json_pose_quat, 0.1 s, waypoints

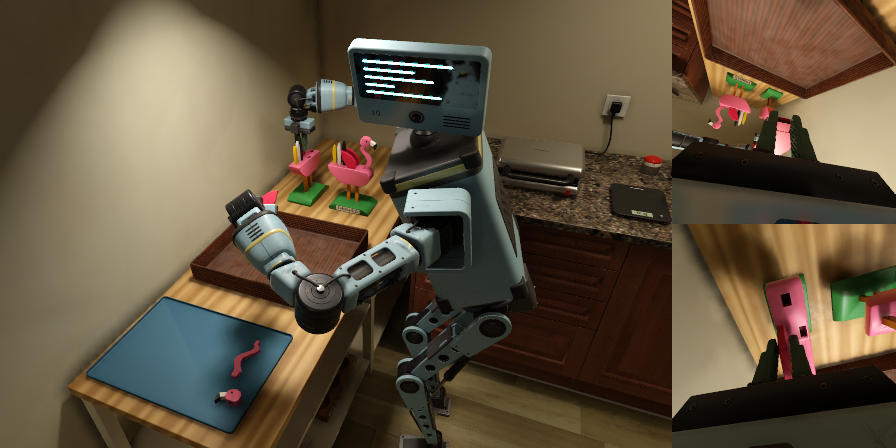R 597 -449 216, 0 -1 -100, -97 22 0, 17. L 519 168 291, 15 -75 -64, 98 19 1, 18. Base. Camera 45 1178 1010, 21 -80 -56, -97 -23 -3
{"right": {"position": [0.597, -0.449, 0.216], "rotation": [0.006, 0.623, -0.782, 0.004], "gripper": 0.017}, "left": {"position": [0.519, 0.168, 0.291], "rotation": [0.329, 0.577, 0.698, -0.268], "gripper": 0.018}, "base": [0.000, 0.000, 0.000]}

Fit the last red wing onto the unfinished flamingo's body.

{"right": {"position": [0.598, -0.448, 0.217], "rotation": [0.007, 0.627, -0.779, 0.003], "gripper": 0.021}, "left": {"position": [0.518, 0.168, 0.292], "rotation": [0.326, 0.574, 0.701, -0.268], "gripper": 0.000}, "base": [0.000, 0.000, -0.001]}
